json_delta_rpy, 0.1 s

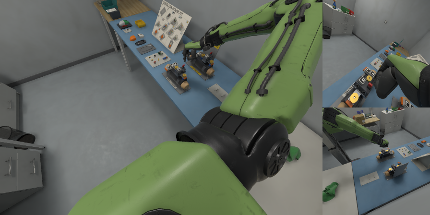R 519 -488 215, 7 12 -99, 97 23 10, 0, tips 22 45 82, 17 50 125, 6 43 76, -10 40 68. Base. Camera 105 -36 673, 40 -26 -88, -54 -84 0

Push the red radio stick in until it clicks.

{"arm": {"position": {"x": 1.4, "y": -0.1, "z": 7.1}, "rotation": {"roll": 0.5, "pitch": -1.2, "yaw": 0.9}}}
